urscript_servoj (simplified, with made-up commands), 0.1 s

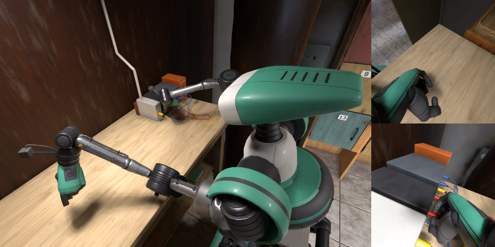R joints 116 31 -112 72 -116 90 -40, 697 -274 39, 38 0 -93, 0 -100 0, 0, tips 16 36 105, 18 58 108, 7 45 63, -10 43 56, -22 42 51. L joints 81 -7 26 70 -58 -115 123, 637 406 124, 58 17 -79, 77 -44 47, 15, tips 17 -26 107, 17 -68 108, 6 -43 74, -10 -40 66, -21 -39 60. Torso joints 162. Base. Camera 48 479 678, 45 -66 -61, -85 -53 -6
right: servoj([2.0294, 0.5332, -1.9550, 1.2609, -2.0239, 1.5634, -0.7053])
right: rq_move(255)
right: set_thumb([0.016, 0.036, 0.105])
right: set_index([0.018, 0.058, 0.108])
right: set_middle([0.007, 0.045, 0.063])
right: set_ring([-0.010, 0.043, 0.056])
right: set_little([-0.022, 0.042, 0.051])
left: servoj([1.4128, -0.1207, 0.4603, 1.2244, -1.0190, -2.0072, 2.1486])
left: rq_move(216)
left: set_thumb([0.017, -0.026, 0.107])
left: set_index([0.017, -0.068, 0.108])
left: set_middle([0.006, -0.043, 0.074])
left: set_ring([-0.010, -0.040, 0.066])
left: set_little([-0.021, -0.039, 0.060])
set_torso([0.162])
set_base([0.000, 0.000, 0.0000])

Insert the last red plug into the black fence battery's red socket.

right: servoj([2.0457, 0.5454, -1.9770, 1.2888, -2.0118, 1.5576, -0.6992])
right: set_thumb([0.021, 0.059, 0.091])
right: set_index([0.024, 0.035, 0.091])
left: servoj([1.4101, -0.1216, 0.4603, 1.2266, -1.0191, -2.0066, 2.1485])
left: set_ring([-0.010, -0.040, 0.065])
set_base([0.000, 0.000, 0.0007])
